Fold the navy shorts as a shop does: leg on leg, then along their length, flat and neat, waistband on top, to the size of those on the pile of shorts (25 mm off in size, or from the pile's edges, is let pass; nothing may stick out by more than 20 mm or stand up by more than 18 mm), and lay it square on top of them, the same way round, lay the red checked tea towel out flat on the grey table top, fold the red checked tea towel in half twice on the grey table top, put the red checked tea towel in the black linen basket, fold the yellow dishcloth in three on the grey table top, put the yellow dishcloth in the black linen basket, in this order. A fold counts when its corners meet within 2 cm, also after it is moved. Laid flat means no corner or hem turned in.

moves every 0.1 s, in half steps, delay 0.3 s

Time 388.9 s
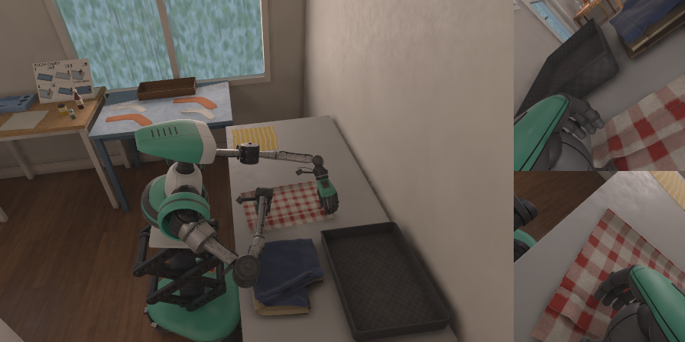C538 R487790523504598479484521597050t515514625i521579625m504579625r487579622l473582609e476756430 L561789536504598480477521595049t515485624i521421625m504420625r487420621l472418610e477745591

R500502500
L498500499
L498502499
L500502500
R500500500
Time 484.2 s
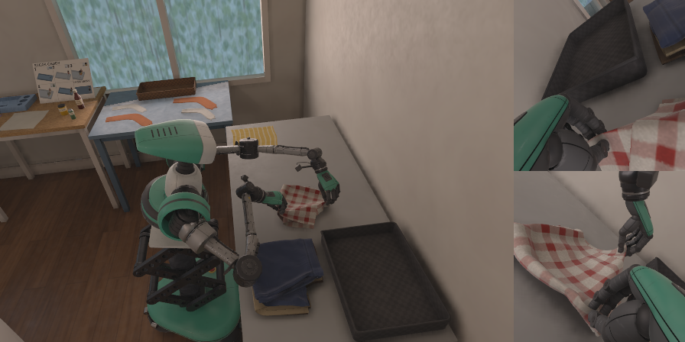C538 R507776525517598505594482530000t519546622i523560626m504560625r487553622l473555609e477758433 L563774536506599489453512587000t517453621i521440626m504441625r487445622l473444610e476741598

R511448481501496498500e499470484 L489434529492492497500
R512450484501496498500 L487436532491492496500t501482491
R512452486500496497500 L487438532492492494500
R510456490500496497500 L486438534492494494500
R510460490501496498500 L485438536492494497500
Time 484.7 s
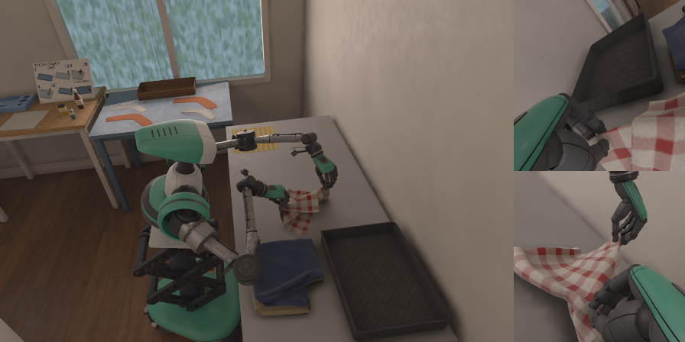C538 R509762520518598507592480533000t519546622i523560626m504560625r487553622l473555609e477752429 L561756542511598483448520583000t517453621i521439626m504441625r487446622l473444610e473736608

R510462493 L482440539492494497500
R512464494500498500500 L483442542495494497500e480480535
R511466495501496498500 L482446546495496497500
R511468495 L481448548495496497500
R511470495500498497500 L479448547495496497500
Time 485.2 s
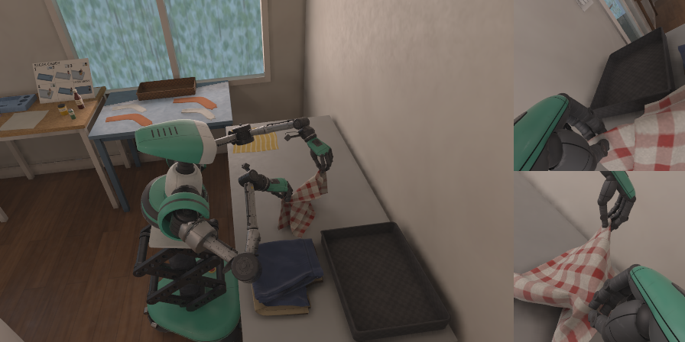C538 R513750517520598508591479536000t519546622i523560626m504560625r487553622l473555609e478746428 L556738552517596476443529577000t517453621i522439626m504441625r487447622l473445610e468732619

R510470497500498497500 L478452548495496497500
R510472497 L479454551495496497500
R510474497500498500500 L478454553495496497500
R511474498501498498500 L476456554495496497500
R511476498501496498500 L475456553495496497500
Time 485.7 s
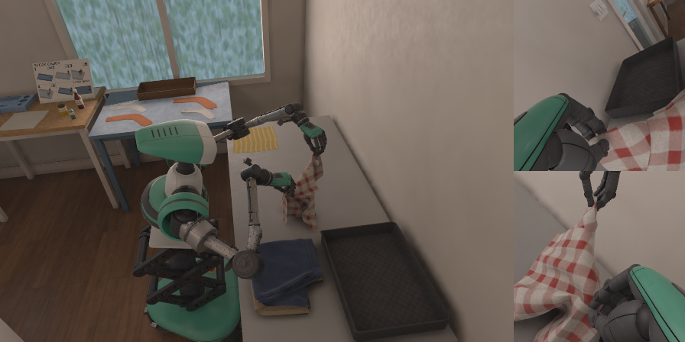C538 R516743516521597509590477538000t519546622i523560626m504560625r487553622l473555609e479744429 L551725563521594473442534574000t517453621i522439626m504441625r487447622l473445610e463730626

R511478498 L475458553495496497500e470490528
R511478498501498498500 L474458555495496497500e472486526
R510478500501498498500 L472460556495496497500
R509480501 L474462555496496499500
R510480500500498497500 L474462555496496499500
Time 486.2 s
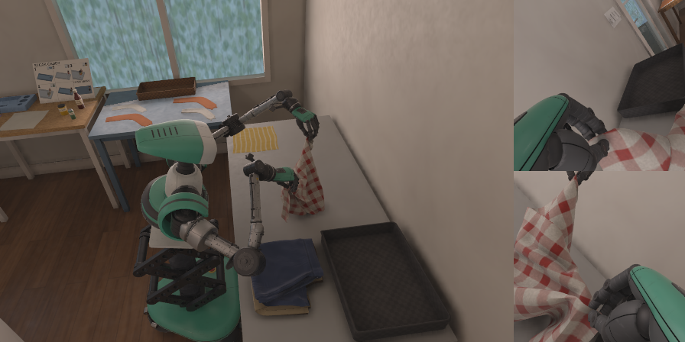C538 R519736516521597510589477540000t519546622i523560626m504560625r487553622l473555609e480742430 L545714578526592470440540570000t517453621i522439626m504441625r487447622l473445610e456728633

R512482501 L474462555498496499500
R512482501501498498500 L471462555498496499500
R510482500501498498500 L468462556498496499500
R510482500501498498500 L468464556498496499500
R510484502501498498500 L468466556500496500500
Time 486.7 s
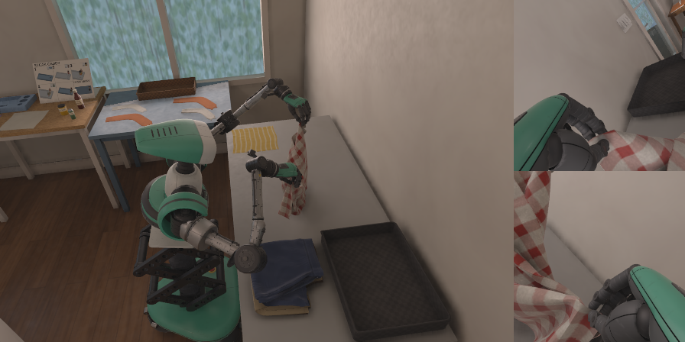C538 R522731516522597510588475542000t519546622i523560626m504560625r487553622l473555609e481739431 L538703592529590468439544566000t517453621i522439626m504441625r487447622l473445610e449725638

R510486502 L468466556500496500500e476484513
R512486501501498498500 L465468556498496499500e475484514
R512486501 L464470558498496499500
R510486500 L464470558500496500500
R510490500501500498500 L466474552500496500500
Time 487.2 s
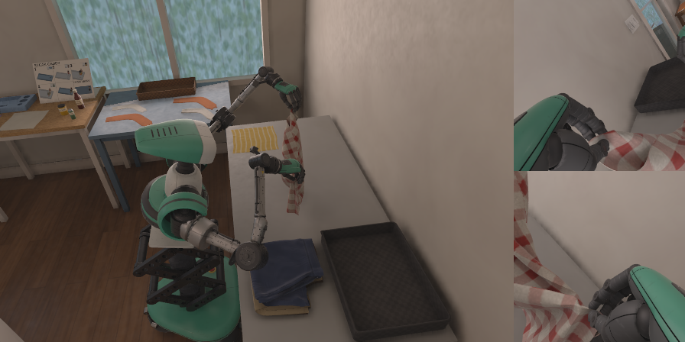C538 R525727516523597512587474543000t519546622i523560626m504560625r487553622l473555609e483738433 L528693609532589468436545563000t517453621i522439626m504441625r487447622l473445610e442722643

R507492500 L473480542
R504496501500498497500 L483488527
R503498500 L492494511
R501500498500500500500
L500498500
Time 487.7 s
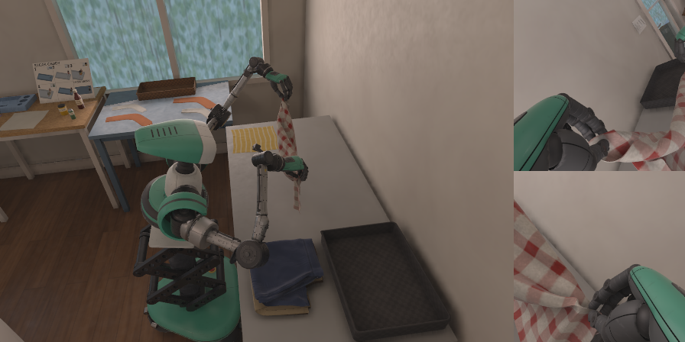C538 R528724517524596513586473544000t519546622i523560626m504560625r487553622l473555609e483737434 L520687622533589468435546560000t517453621i522439626m504441625r487447622l473445610e438719644

hold
R499498502
hold
hold
hold
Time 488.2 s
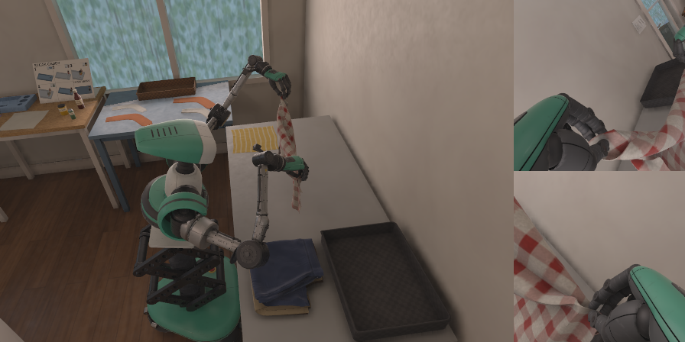C538 R528724517524596513586473544000t519546622i523560626m504560625r487553622l473555609e483737434 L519686623533589468435546561000t517453621i522439626m504441625r487447622l473445610e438719644

hold
hold
hold
hold
hold
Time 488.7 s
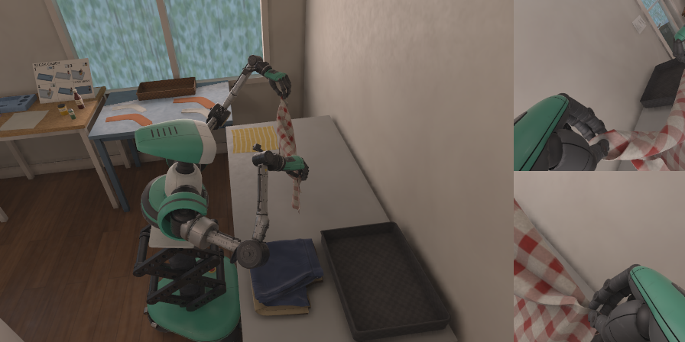C538 R528724517524596512586473544000t519546622i523560626m504560625r487553622l473555609e483737434 L519686623533589468435546561000t517453621i522439626m504441625r487447622l473445610e438719644

hold
hold
hold
hold
hold
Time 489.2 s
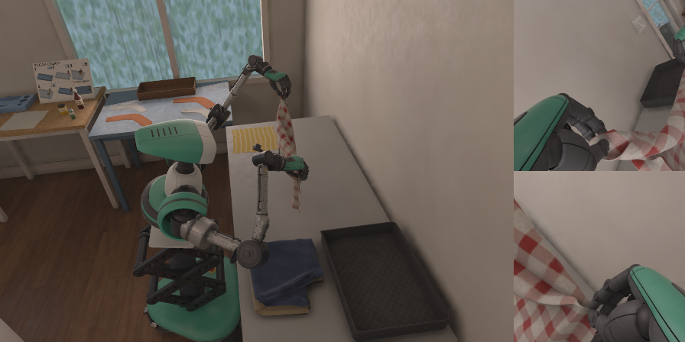C538 R528724517524596512586473544000t519546622i523560626m504560625r487553622l473555609e483737434 L519686623533589468435546561000t517453621i522439626m504441625r487447622l473445610e438719644

hold
hold
hold
hold
hold
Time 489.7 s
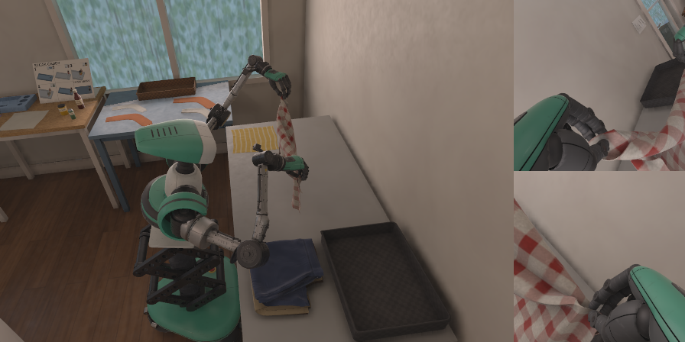C538 R528724517524596512586473544000t519546622i523560626m504560625r487553622l473555609e483737434 L519687623533589468435546561000t517453621i522439626m504441625r487447622l473445610e438719644

hold
hold
hold
hold
hold
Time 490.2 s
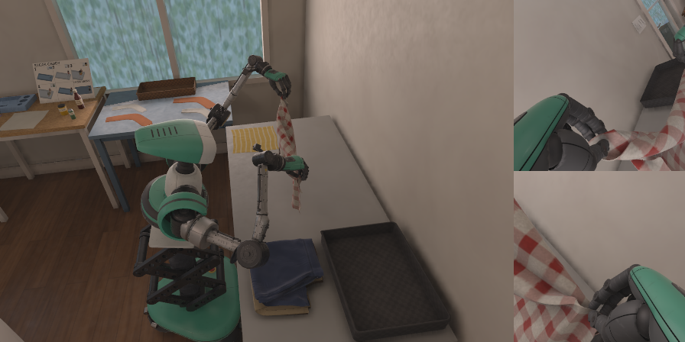C538 R528724517524596512586473544000t519546622i523560626m504560625r487553622l473555609e483737434 L519687623533589468435546561000t517453621i522439626m504441625r487447622l473445610e438719644

hold
hold
hold
hold
L497498500500492500500
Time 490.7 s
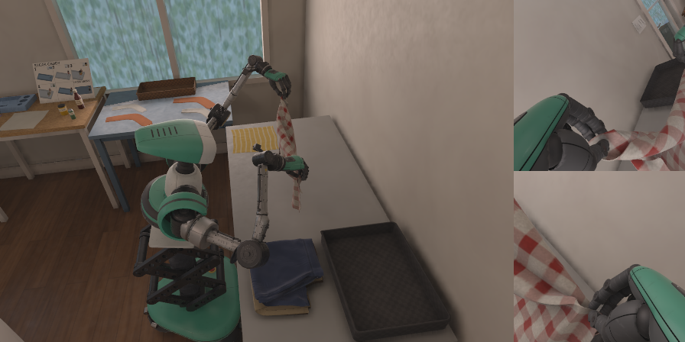C538 R528724517524596512586473544000t519546622i523560626m504560625r487553622l473555609e483737434 L519687623533589468435546561000t517453621i522439626m504441625r487447622l473445610e438719644

R497500500 L494496501500484500500
R494498501500498500500 L490496503502478501500
R493498503499498502500 L489494505500472503500
R493498503 L489492505500468503500
R493500503499498502500 L490492503502468504500
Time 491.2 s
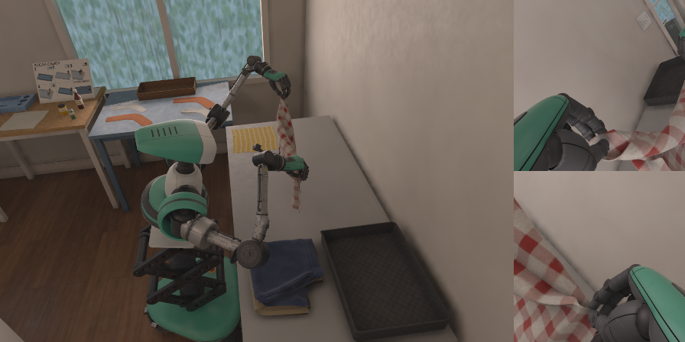C538 R528724517524596513586473544000t519546622i523560626m504560625r487553622l473555609e483737434 L519686623535589470432546557000t517453621i522439626m504441625r487447622l473445610e437720645

R493500503 L490494503503468502500
R494498501 L490494503503468502500
R494498501499498502500 L491494506500468503500e480490503
R493498503e500494497 L492494504500468503500
R493498503 L492494504502468504500
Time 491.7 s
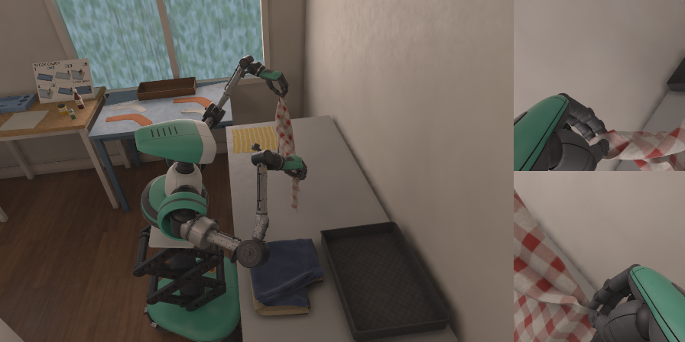C538 R526724518523597512585474546000t519546622i523560626m504560625r487553622l473555609e483736435 L517685624539590483416543534000t517453621i522439626m504441625r487447622l473445610e430719648

R493498503 L492494501503468502500
R494500501500498503500 L492498501503468502500
R494500501 L493498503502468504500
R493500503499498502500 L493496503499468504500
L493498503499468504500
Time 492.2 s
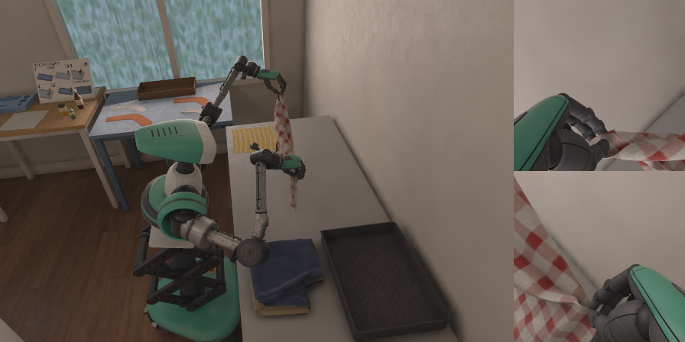C538 R525724518522597512585475547000t519546622i523560626m504560625r487553622l473555609e483735435 L515684626540592495409540511000t517453621i522439626m504441625r487447622l473445610e428717649

R495498504 L493498503499468504500
R493498503499498502500 L493498503499468504500
R493498503 L496498502499468504500
R494498501 L496498502499468504500
R494500501 L494498501498470503500
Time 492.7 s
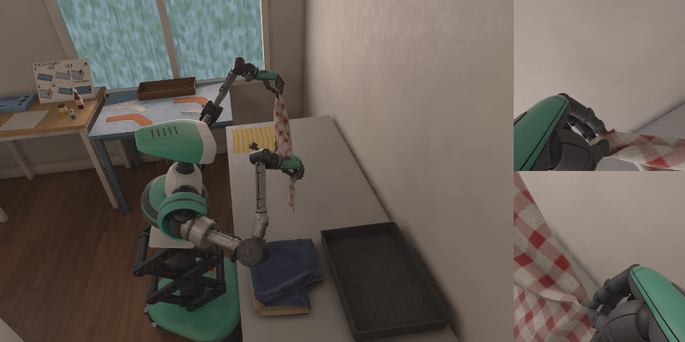C538 R523724519521597512584476548000t519546622i523560626m504560625r487553622l473555609e484735435 L513684627535593507409536480000t517453621i522440626m504441625r487447622l473445610e430714647

R494500501499498502500 L493498503498470503500
R495500504 L495498504499468504500
R495498504 L495500504499468504500
R495498504500498500500 L496500502499468504500
R493498503499498502500 L496498502499468504500e512474484
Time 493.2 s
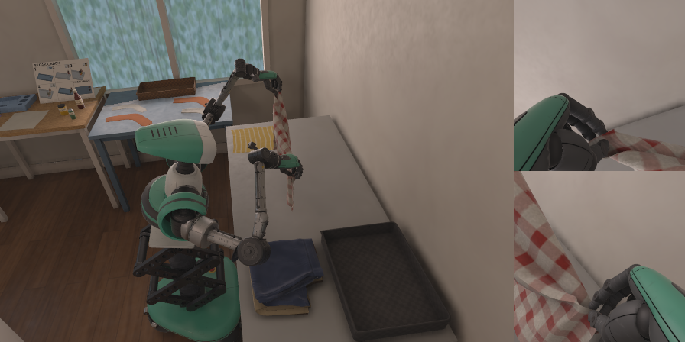C538 R522724519519597511584478549000t519546622i523560626m504560625r487553622l473555609e484735436 L511684628529595514417532454000t517453621i522440626m504441625r487447622l473445610e435710644

R493500503 L496498502499468504500e492460487
L496498502498470503500e479450488
R496498502500498500500 L498498503498474503500e479456488
R496498502 L498498503499482502500e484464488
L499500502500490500500
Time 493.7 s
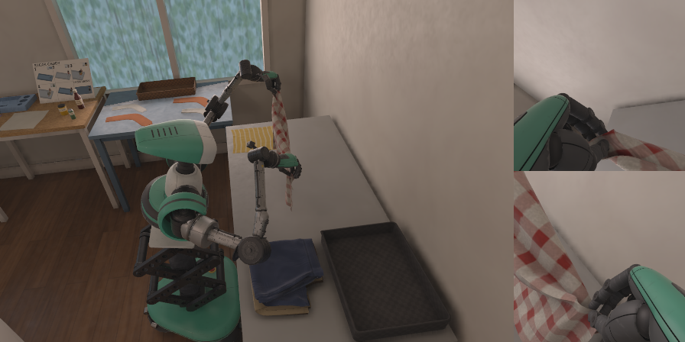C538 R521724520518598511584479550000t519546622i523560626m504560625r487553622l473555609e485735436 L510684629520596520431528433000t517453621i522440626m504441625r487447622l473445610e437704641

hold
hold
hold
hold
hold
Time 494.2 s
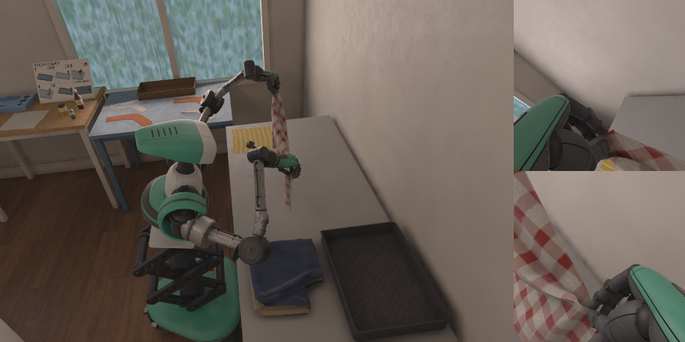C538 R520724520518598511583479551000t519546622i523560626m504560625r487553622l473555609e485735437 L510684630516596521441527424000t517453621i522440626m503441625r487447622l473445610e433697639

hold
hold
hold
hold
hold
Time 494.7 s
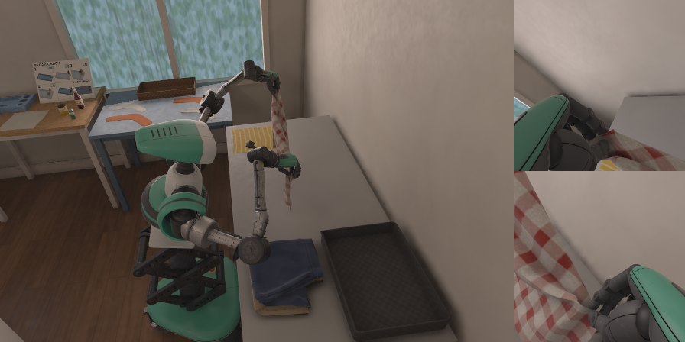C538 R520724520518598511583479551000t519546622i523560626m504560625r487553622l473555609e485735437 L510684630516596521441527424000t517453621i522440626m503441625r487447622l473445610e433697639

hold
hold
R490502510 L490500510499504502500
R484504523 L481504523499508502500
R475510539 L473510542500514500500
R474518548499500502500 L471518551500518500500
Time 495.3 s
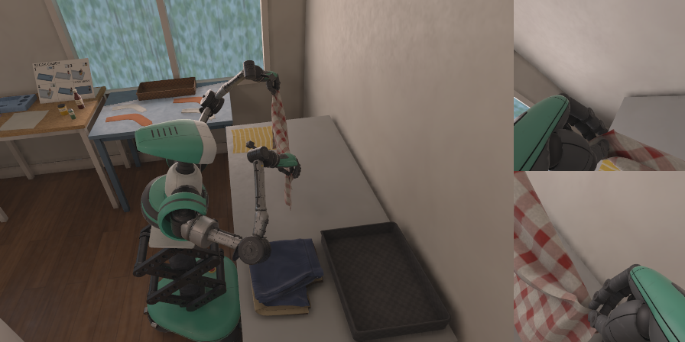C538 R520724521518598511583479551000t519546622i523560626m504560625r487553622l473555609e485735437 L510684630516596521441527424000t517453621i522440626m504441625r487447622l473445610e432698639

R484532540 L481530541497522500500
R500544524 L497542525497524500500
R519552508 L516550509499522502500
R533554499 L532552500500516500500
R540552496 L538552498500514500500
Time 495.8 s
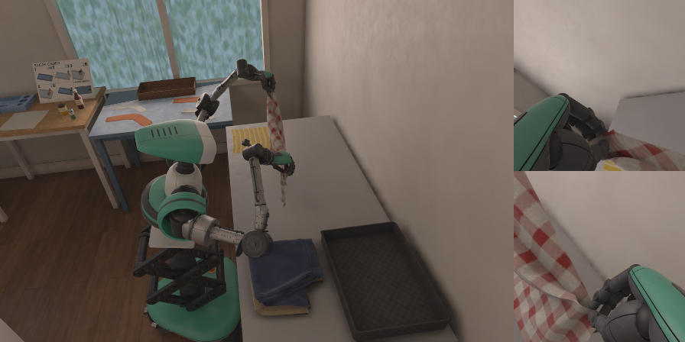C538 R515729530518598510583480551000t519546622i523560626m504560625r487553622l473555609e487737443 L504689640519597517430526434000t517453621i522440626m503441625r487447622l473445610e423707647

R541550497 L540552499500514500500e493518507
R541548497501502498500 L540552499500514497500e493518507
R541548494 L540550496501514496500e494514505
R542548493501502498500 L542550493502512497500e499516504
R543548491501502498500 L543548491502512497500
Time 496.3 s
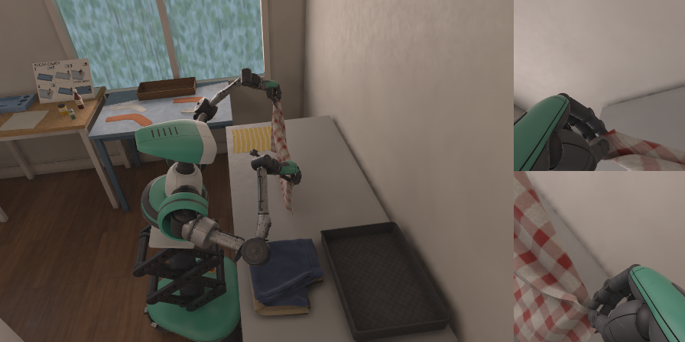C538 R523742530517598510584480551000t519546622i523560626m504560625r487553622l473555609e485743440 L512702640520597515421525444000t517453621i522440626m503441625r487447622l473445610e421713649

R543548491501502498500 L545548492501514496500
R544544490 L545546492501514496500
R542542488501502498500e491512489 L543546491501514496500
R540542489502502497500 L544546490501514496500
R537540489 L546546491502512497500
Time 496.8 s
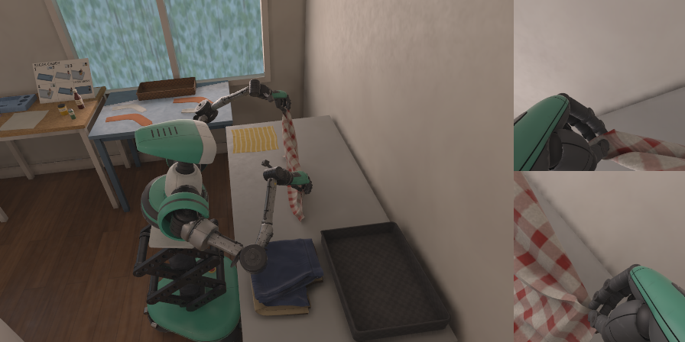C538 R534755529518598511584479550000t519546622i523560626m504560625r487553622l473555609e483749437 L524715639525596514416528455000t517453621i522440626m503441625r487447622l473445610e422717650

R537538489501502498500 L545546492502512497500
R534534490501502498500 L543548491501514496500
R530532492501502498500 L542548493501514496500
R527530492 L542548493502514494500
R525528493501502498500 L543548494502514494500e511504498
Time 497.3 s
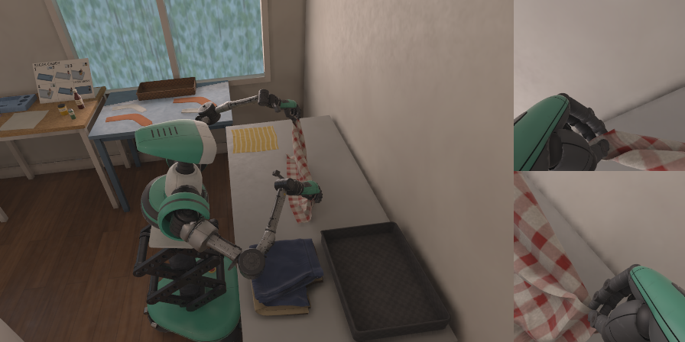C538 R546767526520597512585477548000t519546622i523560626m504560625r487553622l473555609e480754436 L538729636529595511411532467000t517453621i522440626m503441625r487447622l473445610e426721650

R522524493 L541550494501514496500
R519524494501502498500 L541548494501514496500
R519520494 L541550494501516496500
R519522494500504497500 L541550494501516496500
R518520495 L540550496501514496500
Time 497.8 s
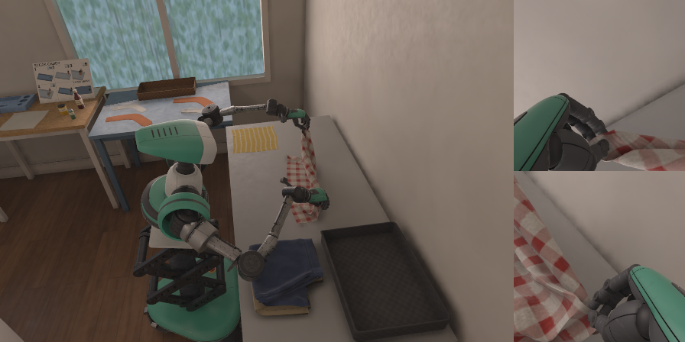C538 R552775524521597512585476547000t519546622i523560626m504560625r487553622l473555609e480756436 L548741635534594509409535478000t517453621i522440626m503441625r487447622l473445610e429722649

R515520496 L540552496501514496500
R512516496501502498500 L540552496499514494500
R511516495 L538552498499514494500
R511514495 L537552499501514496500
R508514496 L537552499501514496500
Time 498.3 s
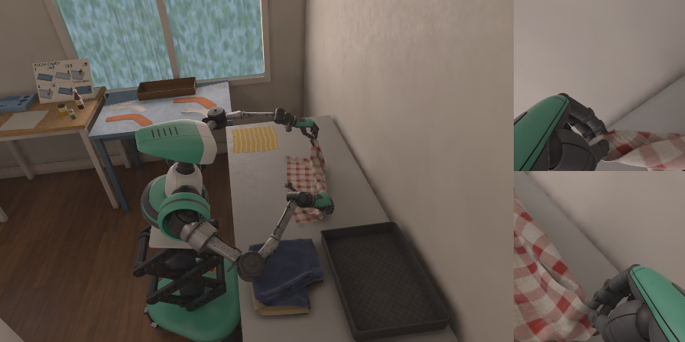C538 R558781523523597512586475545000t519546622i523560626m504560625r487553622l473555609e479759437 L561756633538592504408539492000t517453621i522440626m503441625r487447622l473445610e437727646

R508512496 L537554499500514497500
R508512496 L536554501500514497500
R507510497 L534554500500512497500
R504510498 L533552501501512496500
R503506500 L526544501502510497500
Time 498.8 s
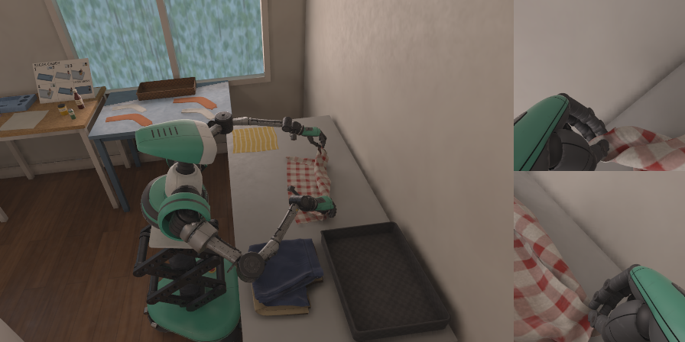C538 R560785522523597512586474544000t519546622i523560626m504560625r487553622l473555609e479760438 L571771633541591498409541504000t517453621i522440626m503441625r487447622l473445610e446733641

R503504500 L519532501501508498500
L510514500
hold
hold
hold
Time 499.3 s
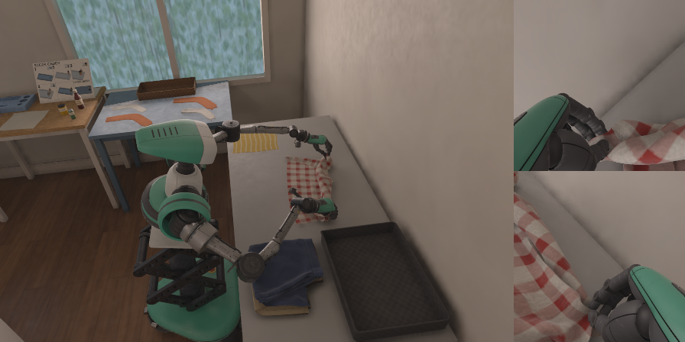C538 R561787522523597512586474544000t519546622i523560626m504560625r487553622l473555609e479761438 L578782633543590494411543512000t517453621i522440626m503441625r487447622l473445610e453740636

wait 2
Rt500517492i498484494m501494497r500502500l499502500 L500500500t501486493i499515495m501505498r500498500l499498500
R498500499t498499499i498497498m500503499r500508500l498511501 Lt500503499i499503498m501496499r500491500l499489501
Rt497478502i498511499m500512499r500520500l499516501 Lt499523503i499488500m500488500r500480500l499484501
Rt497471503i499514499m500515500r500516500l501516500 L500500500t498529503i499484500m500488500r500484500l500483500
Rt498473502i500517500m500514500l501511499 Lt499526503i500483501m500486501l501490499
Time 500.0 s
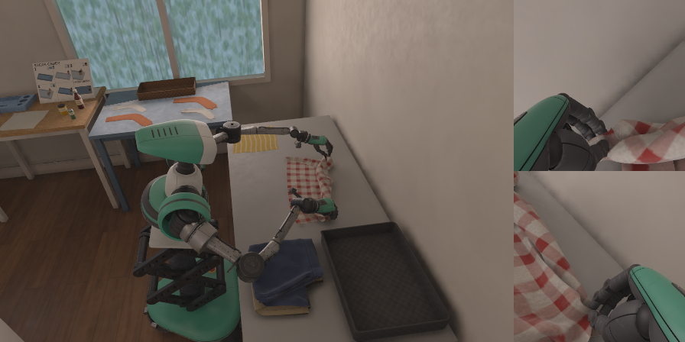C538 R561787522523597512586474544000t518546622i522560626m504561625r487556622l472558610e479761438 L579783633543590494411543512000t517454621i522440626m504440625r487444622l472441610e453741635

Rt499487501i500509500m500507501r500508500l501509499 Lt499513501i500492500m500492501r500493500l501492499
Lt500504500l501495499
Lm500499500
hold
hold
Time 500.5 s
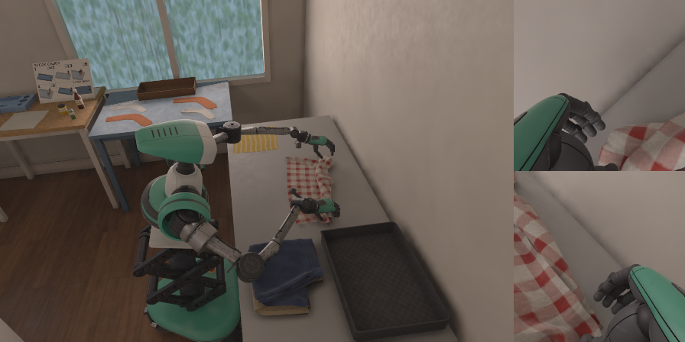C538 R561787522523597512586474544046t515516624i521577625m504577625r487576622l472578609e479761438 L579783633543590494411543512045t515484624i521423626m504423626r487424622l473422609e453741635

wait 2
L500500500
R500500500 L500502500
hold
L500502500
R499500502
hold
L499502502
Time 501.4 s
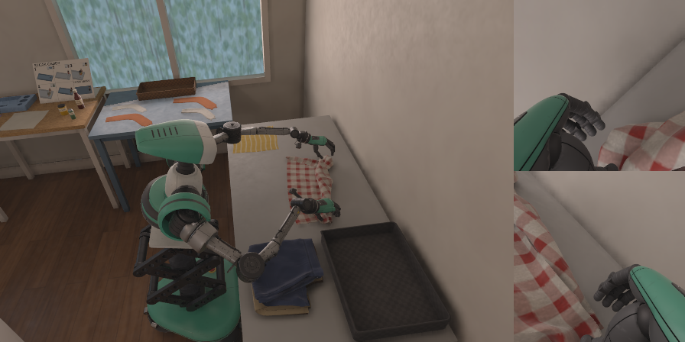C538 R561787521523597512586474544046t515516625i521577625m504577626r487578622l472579609e479761438 L579783633543590494411543512045t515483624i521423626m504423625r487423622l473421609e453741635

R500500500
L498500499
hold
hold
hold
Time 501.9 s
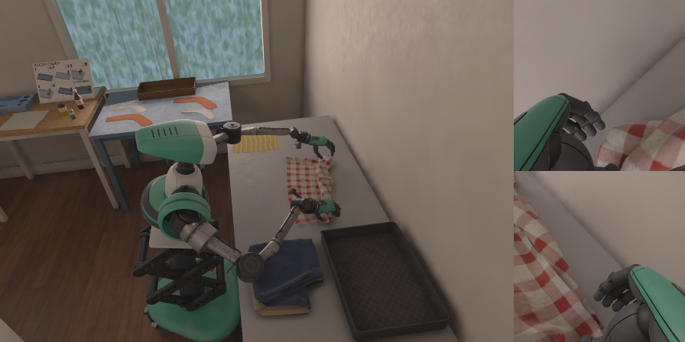C538 R561788522523597512586474544046t515516625i521577625m504577626r487578622l472579609e479761438 L579784633543590494411543512045t515483624i521423626m504423625r487423622l473421609e453742635

hold
R498498499
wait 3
R498482499499502504500t500497500i500503501m500503500r500503500l500504500e507484500 L498480506500500503500t500503500i500497500m500497500r500496500l500496500
R498462499498502506500 L494460513501500506500
R497442498496504509500i500502500 L485436521502500511500t500503500m500497500e494458508
R492438497494506513500 L473430528501500516500e492454511
R484454498494508513500 L455440537503504520500e480462518
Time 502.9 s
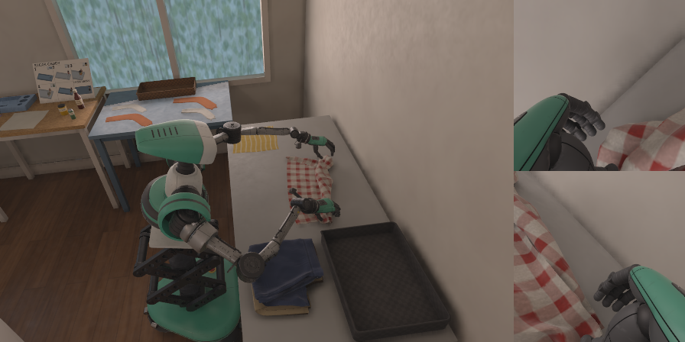C538 R561786522522597512586475544047t515516625i521578625m504578626r487578622l472580609e479760438 L578783633542591494410542512046t515484624i521422626m504422625r487422622l473420609e453741635

R473482500494510513500 L435466540504510522500e465476525
R463496503495508511500 L423482536505512521500e455482532
R457500506498508510500 L416488532505510518500
R452500505498508510500 L414492525503510517500
R451500504496506509500 L412492521501510516500
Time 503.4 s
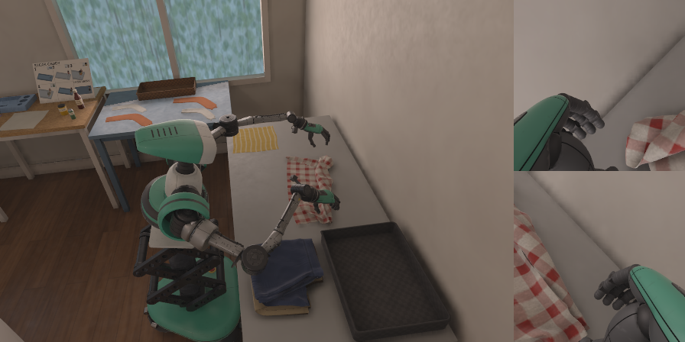C538 R558775521513599506591486539052t515514625i521580625m504580626r487580622l472583609e483753440 L568769641529596496406529516052t515487624i521420626m504420625r487419622l473417609e449732639

R451500507497506508500 L411496518502508514500
R450500509497506508500 L411496515502508514500
R448500507497506508500 L410498513501508513500
R450500509497504508500 L413498512502506511500
R458500507 L429500511501504508500
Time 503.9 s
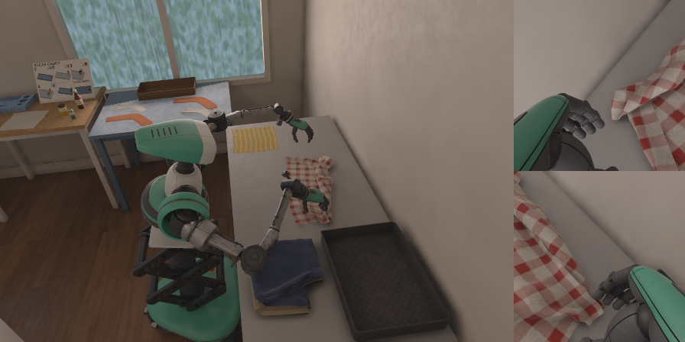C538 R545775522505600503594494533052t515514625i521580625m504580626r487580622l472583609e483753440 L545766648515599497404515525052t515487624i521420626m504420625r487419622l473417609e433730648

R469498505498502503500 L449498506500504507500
R484500501 L472500502
hold
hold
hold
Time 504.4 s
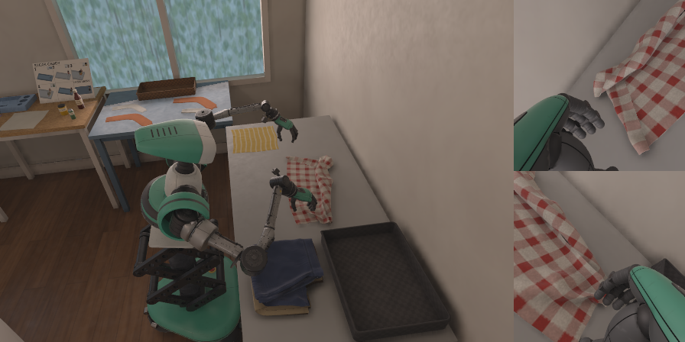C538 R533775524500600500596500530052t515514625i521580625m504580626r487580622l472583609e482754440 L524766651506600498405506530052t515487624i521420626m504420625r487419622l473417609e416730653

R503500500500502500500t500503500i500497500m500497500r500497500l500498500 L508504486502504501500t500497500i500503500m500503500r500503500l500503500
R503504500t500507499m500498499l500497500 L516512470502508501500t500495500i500502500m500501500
R506512499500504500500t500503500i500498500m500498500l500499500 L525524454500512503500t501486498i500507499m500503499l500503500
R508520499500506500500t500506499i500497499m500498499l500498500 L530534448500514503500t500498500i500502500m500501500e537498492
R508528499500506500500t500498500i500499500m500499500l500499500 L531544446500518503500t500502500m500502500
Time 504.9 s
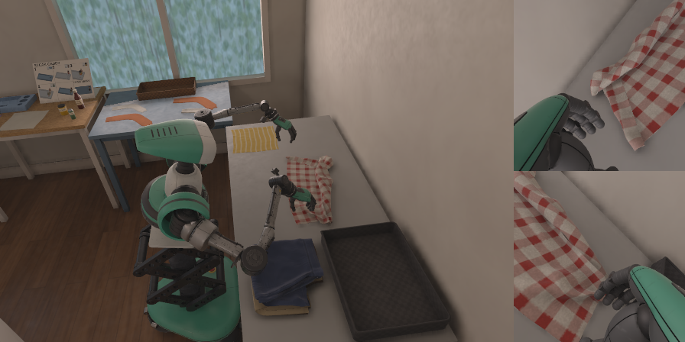C538 R533775524500600500596500529049t515515625i521578625m504579626r487579622l472582609e483754440 L525767649505600499405505532049t515485624i521421626m504421625r487421622l473419609e418730652

R508536499502506501500t500498500 L527552451502518501500i500498500
R508544499502506501500e494510498 L520564461503516502500i500499500
R507550497500506500500 L515566472502514501500
R506544499500504500500 L512556484500510500500
R503536500499502502500 L506542492500506500500
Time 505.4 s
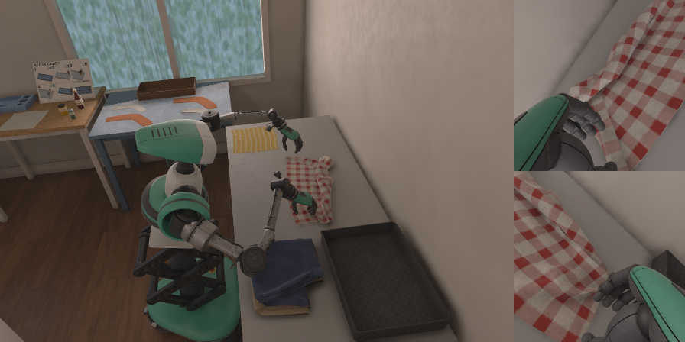C538 R535781524500600500597500525044t515518624i521576625m504577625r487578622l472580609e482757441 L532777637502600499410502544043t515482624i521424625m504423625r487422622l473421609e427731650

R502518501 L502522497
hold
hold
R498498499
hold
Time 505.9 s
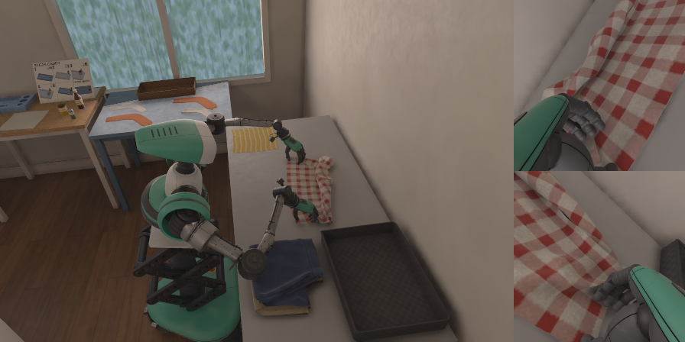C538 R536791523499600500598501522045t515517624i521576625m504577625r487578622l472580609e480760441 L534790633501600500414501551044t515483624i521423625m504423625r487422622l473421609e431735649

R500502500 L500502500
R500506500 L500504500
R500508500 L500506500
R498506499 L500508500
R498506499 L498508499
R500506500 L497508500
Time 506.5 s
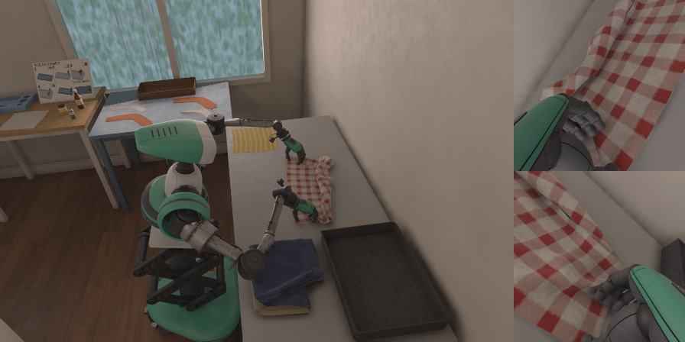C538 R536792523499600500598501522045t515517624i521576625m504577625r487578622l472580609e480760441 L535790633501600500414501551044t515483624i521423625m504423625r487422622l473421609e431735649

R500508500 L497510500
R500510500i500501500 Lt500501501m500499500
L500510500500500503500
hold
Rm500500501
